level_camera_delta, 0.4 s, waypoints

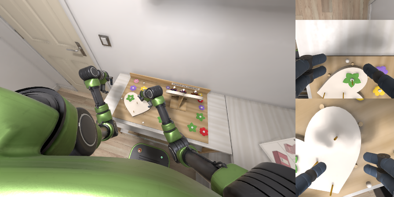R -16 718 385, 0 100 2, 81 2 -59, 62, tips 0 -40 139, 12 39 140, -12 39 140. L -307 640 479, 0 100 0, 36 0 93, 61, tips 0 40 139, 12 -39 140, -12 -39 140. Base. Camera 811, 0 86 51, 100 0 0

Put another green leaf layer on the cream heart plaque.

R658514419501538500501t500500500i500501500m500500500 L500500500500500500500t500500500i500500500m500500500 B500500500
